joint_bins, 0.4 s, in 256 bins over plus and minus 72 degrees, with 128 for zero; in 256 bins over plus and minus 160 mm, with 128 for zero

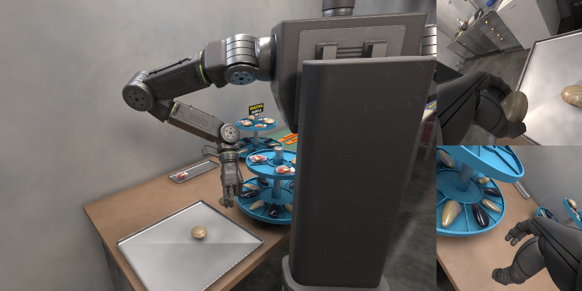R joints 71 55 -120 121 -148 25 -149, 352 -118 132, 0 0 -100, 43 90 0, 49, tips 13 9 104, 20 70 105, 5 70 105, -8 34 55, -18 33 50. L joints 52 75 -120 140 67 -67 -106, 82 257 138, 0 0 -100, 99 13 0, 43, tips 13 -10 104, 20 -67 105, 5 -64 105, -8 -33 49, -18 -33 45. Torso joints 908. Base. Camera -565 217 566, 93 9 -35, 8 -100 -5

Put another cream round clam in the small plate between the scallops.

128 128 128 128 128 128 128 155 128 128 128 128 128 128 128 128 128 128 128 128 128 128 128 154 116 140 130 163 116 138 88 128 127 128 128 128 128 128 128 128 128 128 127 128 127 127 129 128 128 128
